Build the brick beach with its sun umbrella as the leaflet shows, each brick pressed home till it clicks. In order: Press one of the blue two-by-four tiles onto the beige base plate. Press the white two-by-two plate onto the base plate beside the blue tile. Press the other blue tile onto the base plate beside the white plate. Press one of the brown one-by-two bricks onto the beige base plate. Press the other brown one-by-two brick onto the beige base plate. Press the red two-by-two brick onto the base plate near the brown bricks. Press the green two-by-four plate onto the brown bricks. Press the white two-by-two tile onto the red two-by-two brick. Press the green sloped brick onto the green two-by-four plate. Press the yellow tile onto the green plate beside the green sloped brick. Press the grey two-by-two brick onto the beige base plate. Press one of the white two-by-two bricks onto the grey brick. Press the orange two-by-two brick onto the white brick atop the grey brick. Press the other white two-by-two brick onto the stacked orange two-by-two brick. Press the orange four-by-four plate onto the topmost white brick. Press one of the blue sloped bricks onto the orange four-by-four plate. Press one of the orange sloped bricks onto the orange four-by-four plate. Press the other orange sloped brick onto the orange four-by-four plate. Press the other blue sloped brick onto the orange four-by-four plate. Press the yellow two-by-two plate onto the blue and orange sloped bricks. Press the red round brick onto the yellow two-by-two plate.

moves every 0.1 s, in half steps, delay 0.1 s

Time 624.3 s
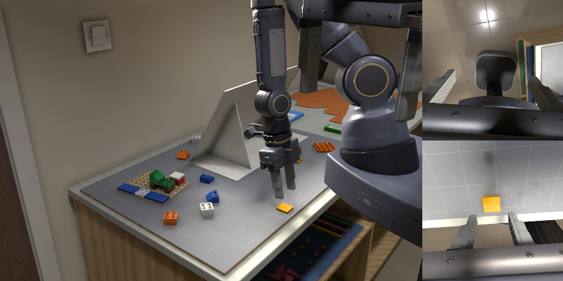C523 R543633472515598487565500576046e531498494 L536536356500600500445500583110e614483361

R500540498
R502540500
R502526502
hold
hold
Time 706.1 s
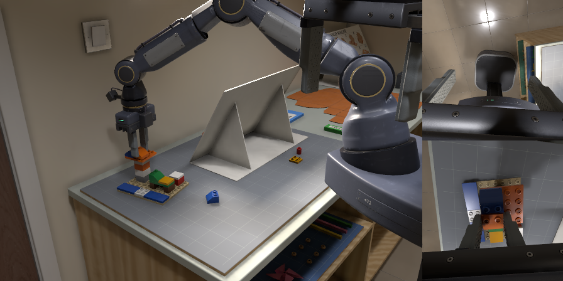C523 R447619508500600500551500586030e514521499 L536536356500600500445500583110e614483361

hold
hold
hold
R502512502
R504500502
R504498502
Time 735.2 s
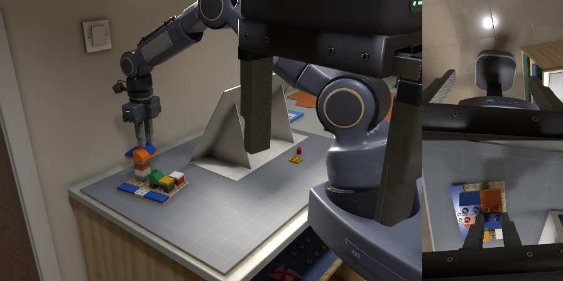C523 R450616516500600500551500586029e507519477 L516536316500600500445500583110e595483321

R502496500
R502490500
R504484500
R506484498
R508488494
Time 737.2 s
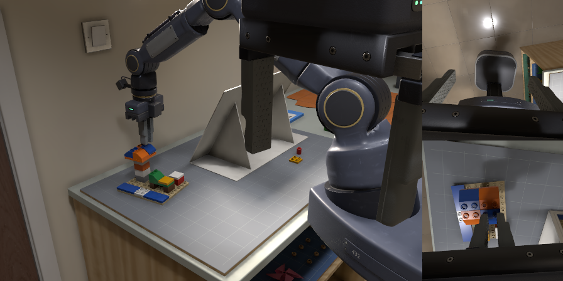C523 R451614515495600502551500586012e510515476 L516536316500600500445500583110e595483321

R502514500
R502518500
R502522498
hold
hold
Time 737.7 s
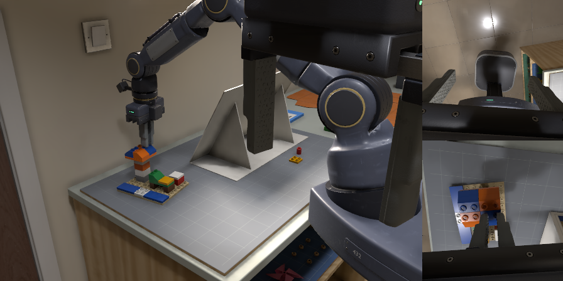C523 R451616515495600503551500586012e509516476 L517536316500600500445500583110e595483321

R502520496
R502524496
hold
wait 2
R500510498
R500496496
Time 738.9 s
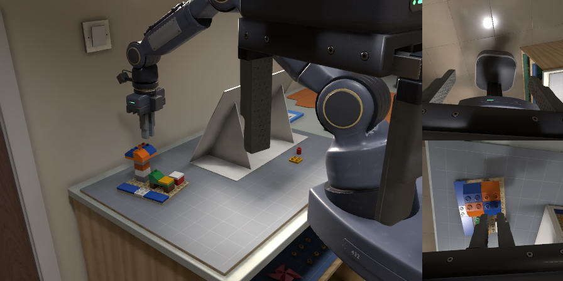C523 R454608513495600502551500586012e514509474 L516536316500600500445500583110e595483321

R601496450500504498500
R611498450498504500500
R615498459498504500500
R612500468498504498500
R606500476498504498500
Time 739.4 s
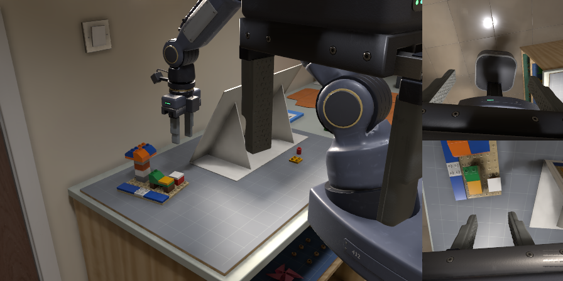C523 R481607501496600502554500584046e529493467 L517536316500600500445500583110e595483321

R601498486498504498500
R602498496500504498500
R602500506500504498500
R597500514498504498500
R595498524498504498500
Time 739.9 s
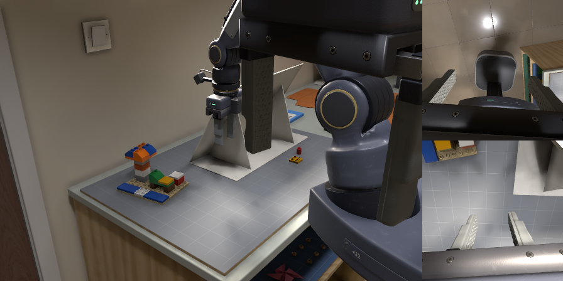C523 R509607498497600502557500582046e541485461 L516536316500600500445500583110e595483321

R594498532498504498500
R592504541500506498500
R591510549
R587524559500504498500
R584540567498504498500
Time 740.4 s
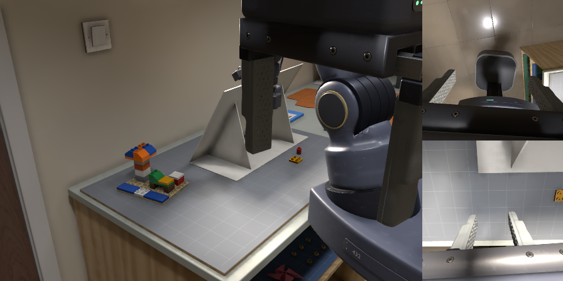C523 R534608508498600501561500579046e543485462 L516536316500600500445500583110e595483321

R584556577498504498500e501552590
R577564583500504500500e513562595
R575568589502504500500e518572595
R565568586e523576585
R550564571500502498500
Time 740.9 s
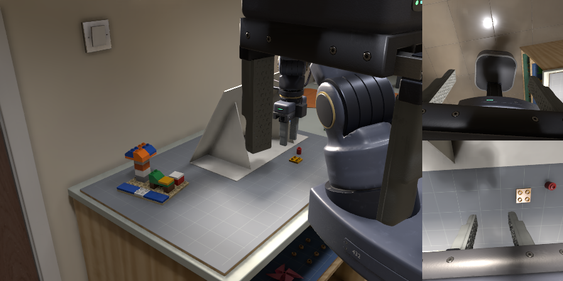C523 R556623529499600500564501577046e544500486 L517536316500600500445500583110e595483321

R531554548
R517538525502502500500
R506524506
R500508500
hold
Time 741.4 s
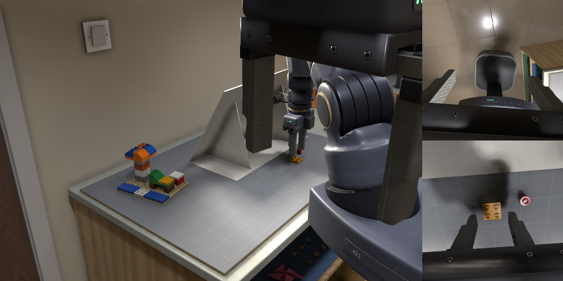C523 R564637541500600500565500576046e548514498 L517536316500600500445500583110e595483321

hold
hold
R500508498
R500518498
R500526500
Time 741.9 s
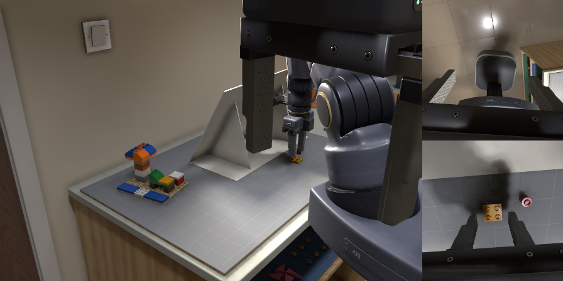C523 R564638540500600500565500576046e548515499 L517536316500600500445500583110e595483321

R502528500
R502520500
R502508500
hold
hold
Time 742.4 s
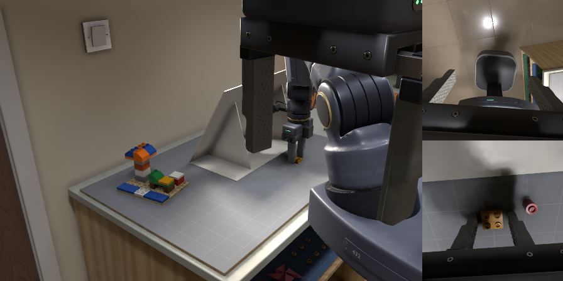C523 R564644541500600500565500576046e549519501 L517536316500600500445500583110e595483321

R500500498500498500460
R500500498500498500460
R502498500500500500460
R502498500
R502498500500500500461
hold
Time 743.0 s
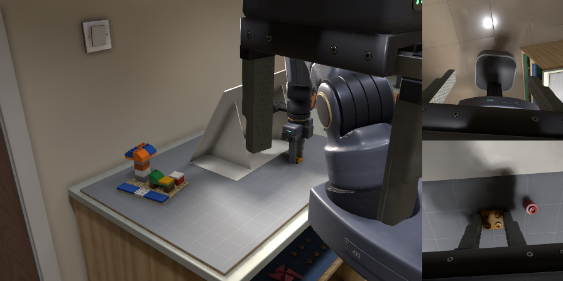C523 R564644541500600500565500576032e549519501 L517536316500600500445500583110e595483321

hold
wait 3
R500486496
R498470492500502500500
R487446475500508500500
R472426456500514500500
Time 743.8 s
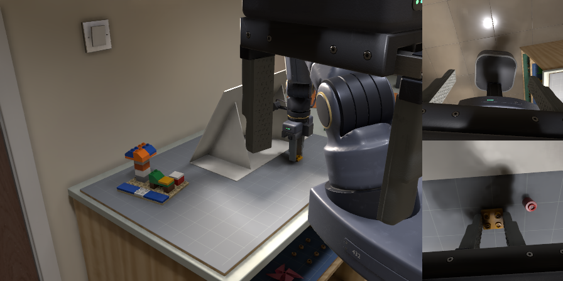C523 R563641540500600500565500576031e548516500 L517536316500600500445500583110e595483321

R454416433500520500500
R443418419498524500500
R435420416498528500500
R429426416498530502500
R423444419498532502500
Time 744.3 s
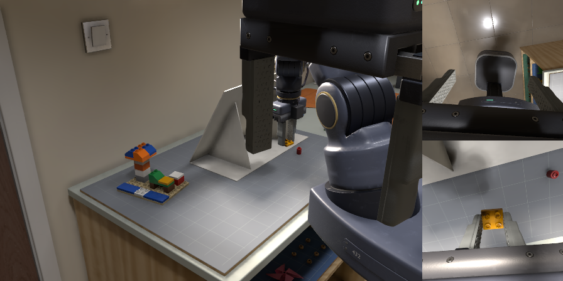C523 R552622525500600500577499564031e540496479 L517536316500600500445500583110e595483321

R420466427500532500500
R418484437500532500500
R415494445498532500500
R411498453498534500500
R412500463500534502500
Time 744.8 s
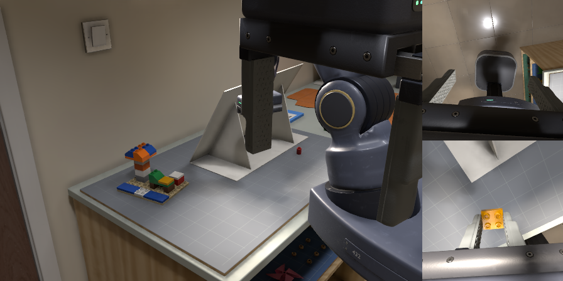C523 R527611504500600500594500535031e539487462 L516536316500600500445500583110e595483321

R412500471500534502500
R407498479500534502500
R407498487500532502500
R404498494500532502500
R402498504500534500500
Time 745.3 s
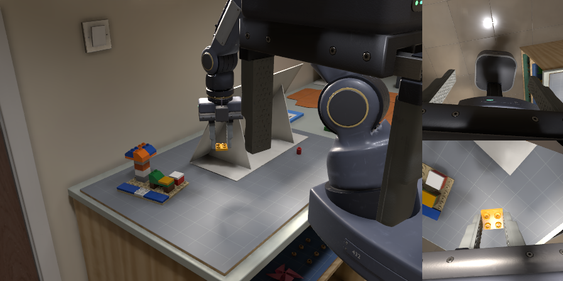C523 R504611497500600500600500507031e531489461 L516536316500600500445500583110e595483321

R399498512500534500500e447534509
R401498522500532502500
R398498530500532502500
R394498538500532502500
R393498544500532502500
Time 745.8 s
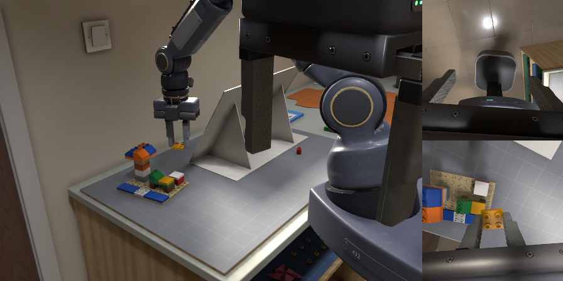C523 R476611500500600500597500476031e516499463 L516536316500600500445500583110e595483321

R403500546500530502500
R417502545502524502500
R446508533502516502500
R473510518
R492506508
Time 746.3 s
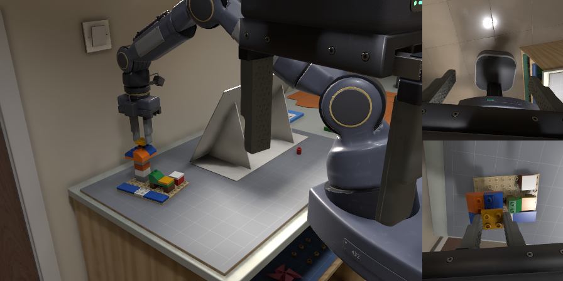C523 R449612511500600500587500451031e502517467 L516536316500600500445500583110e595483321

R500500502500502500500
R502498500500502500500
hold
hold
R502506498
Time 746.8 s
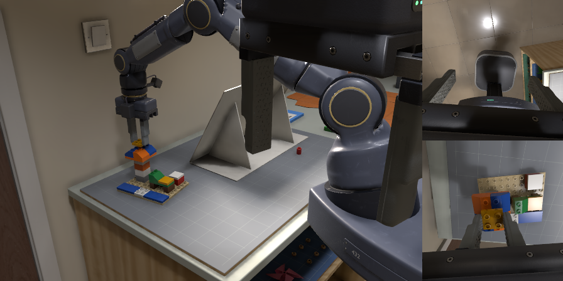C523 R447613513500600500586500449031e500520468 L516536316500600500445500583110e595483321

R500514498
R502512500
R506502502
R506502504
R502504502
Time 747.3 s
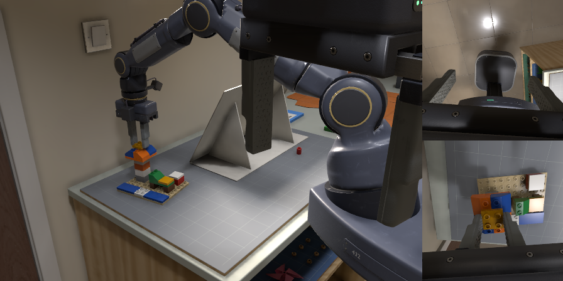C523 R447615513500600500586500449031e500521468 L516536316500600500445500583110e595483321

hold
R500502498
R502504498
R504508498
R504516500
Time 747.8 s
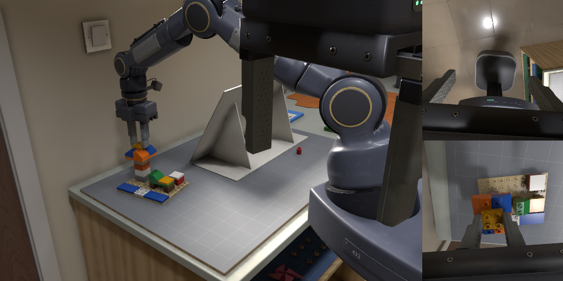C523 R447616513500600500586500449031e500521468 L516536316500600500445500583110e595483321

R504522500
R504520500
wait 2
R504522500
R504526500
hold
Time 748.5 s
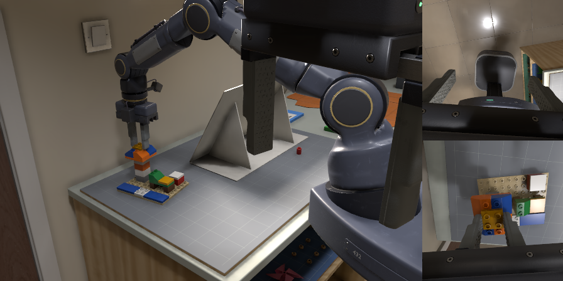C523 R447616513500600500586500449031e499522468 L517536315500600500445500583110e595483321

hold
hold
R504512500500500500510
R504502500500500500507
R504498500
hold
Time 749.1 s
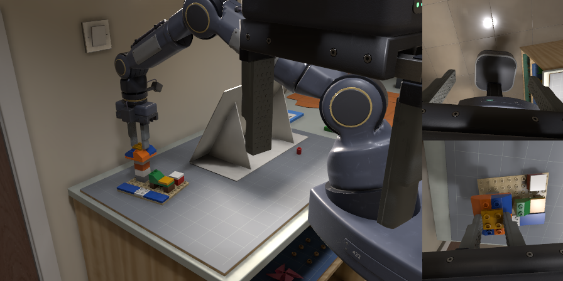C523 R447616513500600500586500449031e500522468 L516536316500600500445500583110e595483321

hold
R502494498
R502484498
R504470498500500500492
R510446497
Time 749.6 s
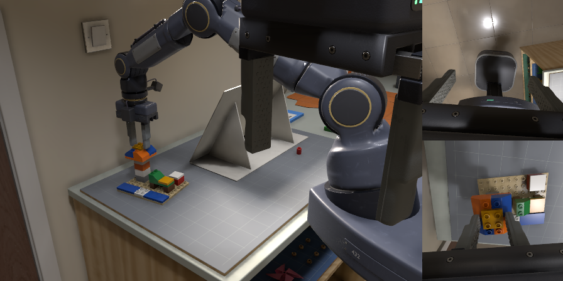C523 R447616513500600500586500449038e500521468 L516536316500600500445500583110e595483321

R519426491500498500500
R545414481500496500500
R572412472500492500500
R594422467500490500500
R610436466500488500500
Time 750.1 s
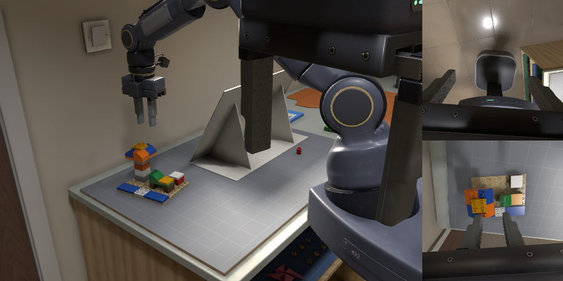C523 R453598510500600500587500451030e510504463 L516536316500600500445500583110e595483321

R618458469500488498500
R620480473500486498500
R613494483500486498500
R613498491500486500500
R612498499498486500500
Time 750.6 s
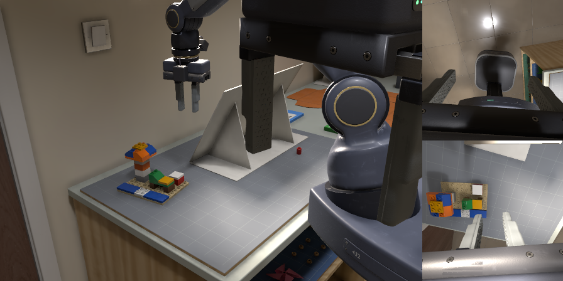C523 R486586502500600501593501463030e535486457 L516536316500600500445500583110e595483321

R606498506498488498500
R603500514500488498500
R599500520500486500500
R596498530500486500500
R596502538500488498500
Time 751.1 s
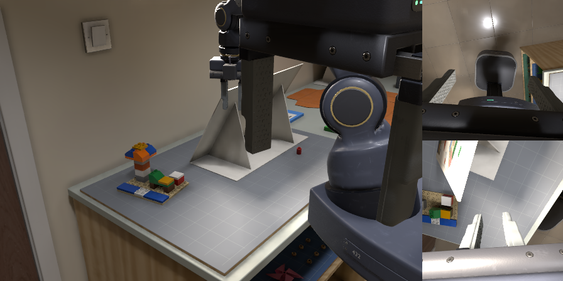C523 R515587504499600500597501475030e550480453 L516536316500600500445500583110e594483321

R594514546500488498500
R591528553500486500500
R589546561500486500500
R582562567502486500500e426552574
R578574573502486498500e440568595
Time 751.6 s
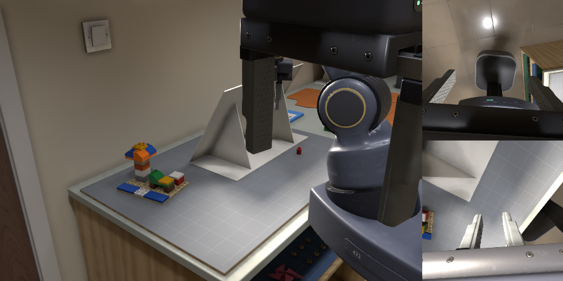C523 R540593518499600499599500487030e541484458 L517536316500600500445500583110e595483321

R578582579500486498500
R573584584500486500500
R565580584502488500500
R559578584502488500500
R553580581502490500500
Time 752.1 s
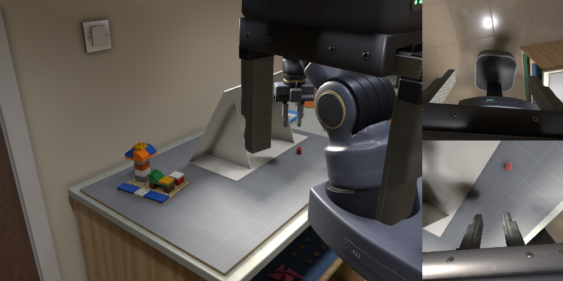C523 R560615539500600499600500499030e532506486 L516536316500600500445500583110e595483321

R538572562502492500500
R520560539
R505538518
R500522504502498500500
R500510500
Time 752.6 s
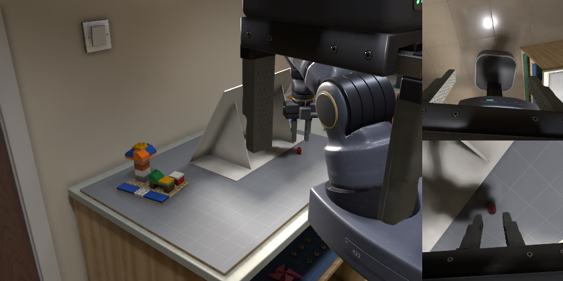C523 R569633554500600500600500505030e538525502 L517536316500600500445500583110e595483321

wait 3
R500498498
hold
R500498498
R500498498
R500498498
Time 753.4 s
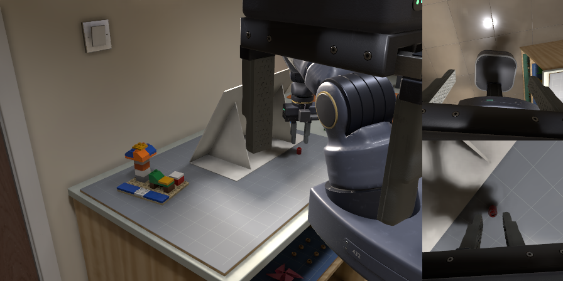C523 R569635554500600500600500505030e538526502 L517536316500600500445500583110e595483321

hold
hold
R502510498
R502522498
R502530500
R502534500
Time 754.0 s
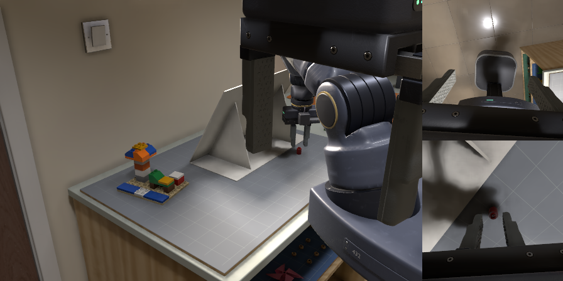C523 R568638554500600500600500505030e538527503 L517536316500600500445500583110e595483321

R502524500
R502512498
hold
hold
R500500500500500500470
hold
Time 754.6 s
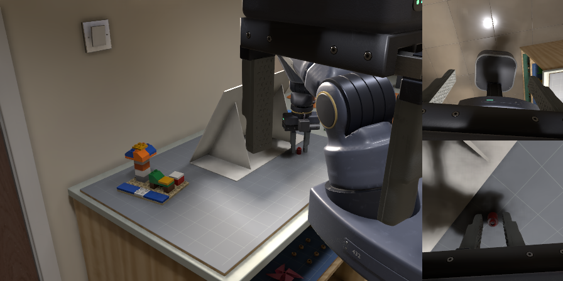C523 R569642554500600500600500505030e539531504 L517536316500600500445500583110e595483321

hold
R502498498
hold
hold
hold
hold
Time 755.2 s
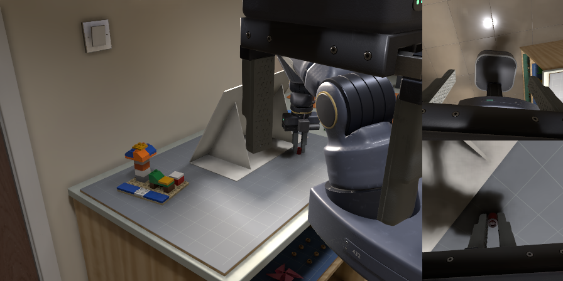C523 R569643554500600500600500505014e538531504 L517536316500600500445500583110e595483321

hold
hold
R502498500
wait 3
R502486498
R502470498
R494446492500498500500
R485424481500496500500
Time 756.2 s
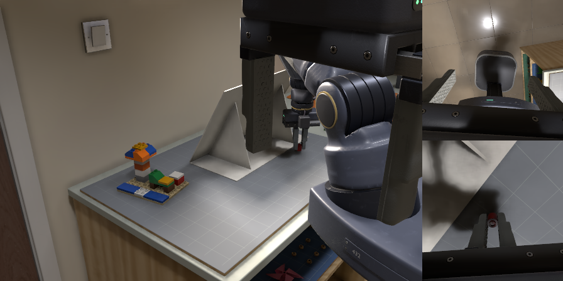C523 R569638554500600500600500506014e538529503 L517536316500600500445500583110e595483321

R468402466500490500500
R453396451498486500500
R439394442498484500500
R433400438498482502500
R431404440498482500500
